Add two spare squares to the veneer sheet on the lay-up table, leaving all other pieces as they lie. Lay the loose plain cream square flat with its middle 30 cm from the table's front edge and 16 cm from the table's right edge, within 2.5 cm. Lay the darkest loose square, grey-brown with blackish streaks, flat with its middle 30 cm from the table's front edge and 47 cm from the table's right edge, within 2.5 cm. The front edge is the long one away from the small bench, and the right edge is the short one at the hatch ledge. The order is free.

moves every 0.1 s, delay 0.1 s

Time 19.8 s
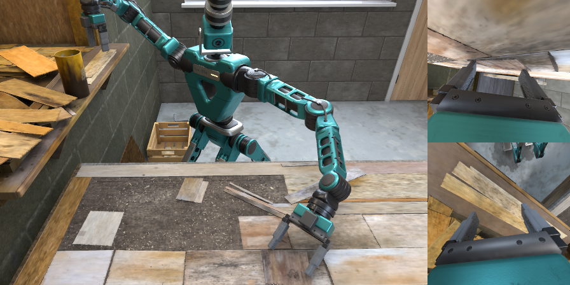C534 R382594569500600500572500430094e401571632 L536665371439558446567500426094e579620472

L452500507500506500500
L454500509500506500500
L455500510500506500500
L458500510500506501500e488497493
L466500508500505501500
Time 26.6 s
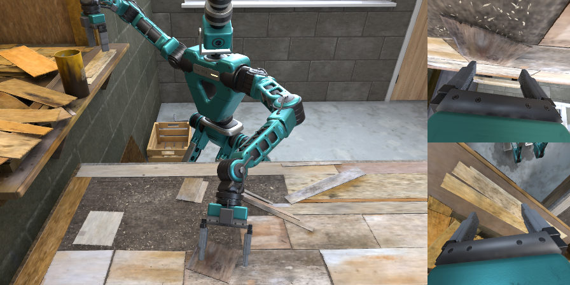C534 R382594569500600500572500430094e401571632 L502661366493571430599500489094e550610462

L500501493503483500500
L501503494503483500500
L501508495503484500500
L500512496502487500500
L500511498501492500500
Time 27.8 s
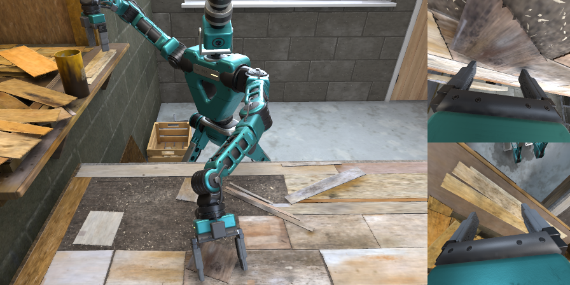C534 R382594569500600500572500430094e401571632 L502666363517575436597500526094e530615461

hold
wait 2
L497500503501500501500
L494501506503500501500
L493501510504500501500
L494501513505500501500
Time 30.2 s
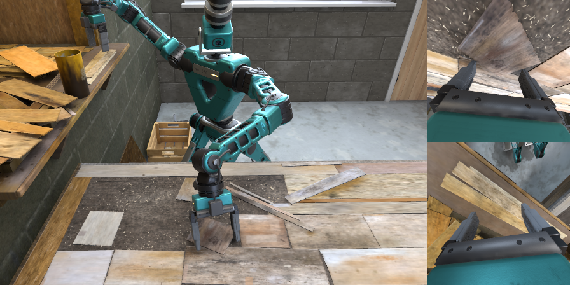C534 R382594569500600500572500430094e401571632 L499666386511589456597500525094e545608461

L500502502
L501503499
L500503502
L499501508
L499501513
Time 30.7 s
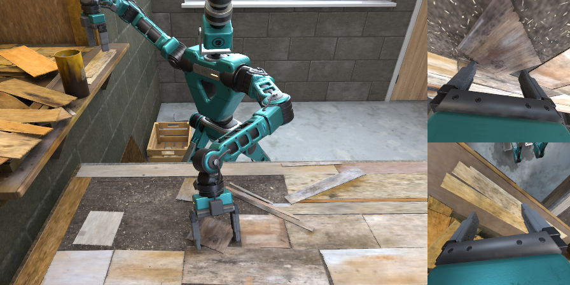C534 R382594569500600500572500430094e401571632 L499667387511589456597501525094e547608461

L500501515
L499501514
L499501511
hold
L500501503
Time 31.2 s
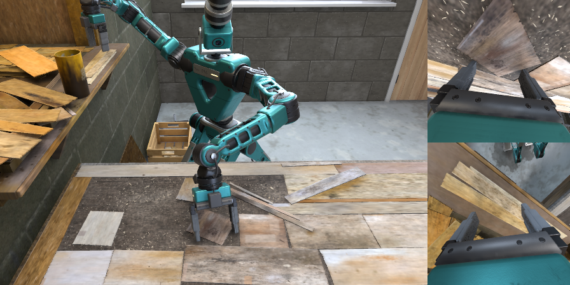C534 R382594569500600500572500430094e401571632 L498667394511589455597500525094e551607462

L500501501
hold
L500499500
L500493499e498495500
L500483499501500500500e498491501
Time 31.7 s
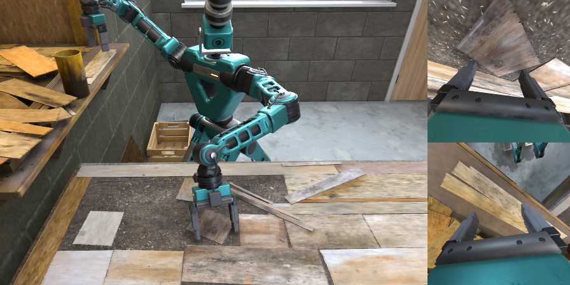C534 R382594569500600500572500430094e401571632 L498666394512589456597500525094e551607462

L498471506502500501500e503488503
L496463515504500501500
L494459522505500501500
L493461525506500502500
L494470520505499502500
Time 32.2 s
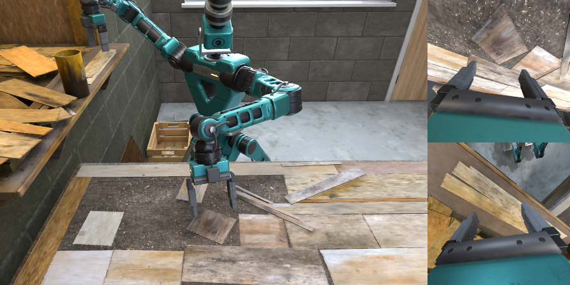C534 R382594569500600500572500430094e401571632 L496647402509592462597500525094e553600464

L496481513503500500500
L498491506502500500500
hold
hold
L500500500
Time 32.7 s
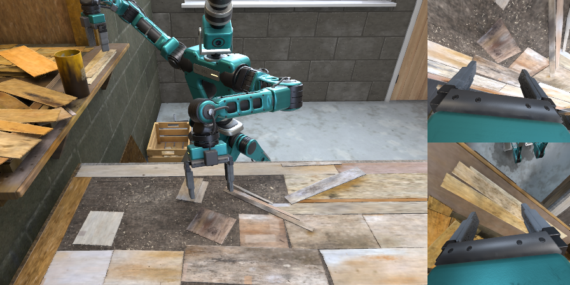C534 R382594569500600500572500430094e401571632 L495641406509593466597500526094e553598464

hold
hold
hold
hold
hold
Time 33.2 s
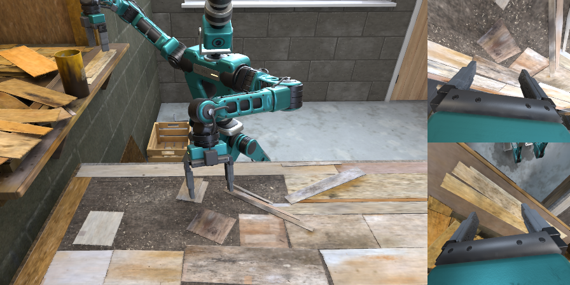C534 R382594569500600500572500430094e401571632 L495641406509593465597500526094e553598464

hold
hold
hold
hold
hold
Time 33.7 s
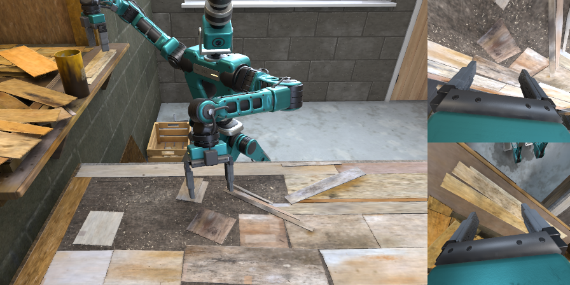C534 R382594569500600500572500430094e401571632 L495641406509593465597500526094e553598464

done
